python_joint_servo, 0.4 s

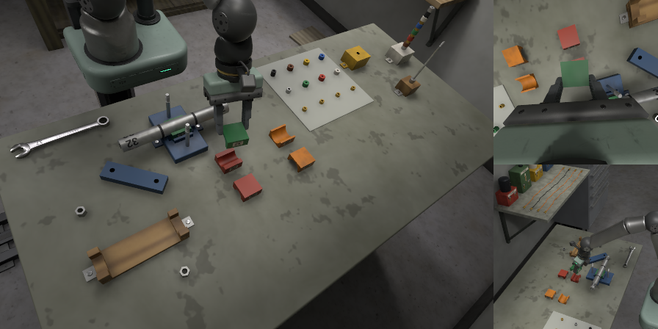R joints -25 15 -13 112 -6 38 30, 533 98 116, 29 -6 -96, -21 -98 -1, 50. Torso joints 499. Camera 861 -184 631, -37 41 -83, 54 82 17
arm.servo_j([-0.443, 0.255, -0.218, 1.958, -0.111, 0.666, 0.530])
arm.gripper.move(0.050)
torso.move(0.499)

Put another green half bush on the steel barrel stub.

arm.servo_j([-0.377, -0.015, -0.227, 2.181, -0.113, 0.683, 0.305])
arm.gripper.move(0.040)
